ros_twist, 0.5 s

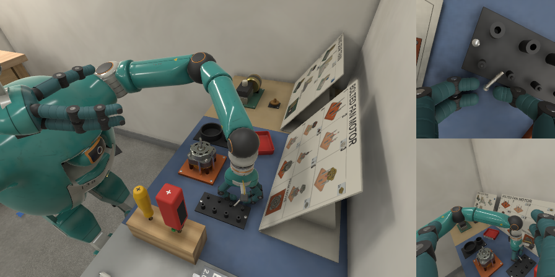R 386 -55 1213, 53 84 -9, 83 -54 -16, 126, tips 0 -75 146, 12 74 147, -12 74 147. L 601 91 799, -1 0 -100, -95 -32 1, 17, tips 0 18 130, 12 -16 130, -12 -16 130. Base. Camera 697 -286 1387, -33 68 -66, 92 39 -6

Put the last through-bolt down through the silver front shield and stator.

right_twist: {linear: {x: 0.000, y: 0.000, z: 0.000}, angular: {x: 0.00, y: 0.00, z: 0.00}}
right_gripper: {position: 0.126}
right_thumb: {thumb_x: 0.000, thumb_y: 0.000, thumb_z: 0.000}
right_index: {index_x: 0.000, index_y: 0.000, index_z: 0.000}
right_middle: {middle_x: 0.000, middle_y: 0.000, middle_z: 0.000}
left_twist: {linear: {x: 0.000, y: 0.000, z: 0.000}, angular: {x: 0.00, y: 0.00, z: 0.00}}
left_gripper: {position: 0.002}
left_thumb: {thumb_x: 0.000, thumb_y: -0.016, thumb_z: 0.000}
left_index: {index_x: 0.000, index_y: 0.016, index_z: 0.000}
left_middle: {middle_x: 0.000, middle_y: 0.015, middle_z: 0.000}
cmd_vel: {linear: {x: 0.000, y: 0.000}, angular: {z: 0.000}}
